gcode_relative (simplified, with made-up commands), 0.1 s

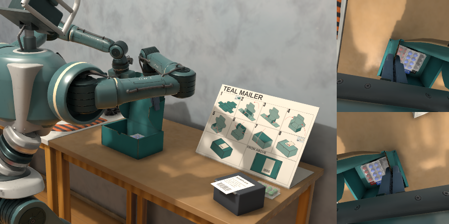R 505 -95 191, 16 -4 -99, -17 -99 1, 3. L 510 88 190, 18 3 -98, 11 -99 -1, 2. Base. Camera -687 -1159 684, 73 61 -31, 65 -76 4

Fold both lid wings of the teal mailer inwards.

T1 G91 G1 X-9.0 Y-0.1 Z-4.4 A-0.2 B-5.3 C0.0 S5.8
T2 G91 G1 X-9.2 Y0.4 Z-3.9 A0.0 B-5.0 C0.1 S5.0
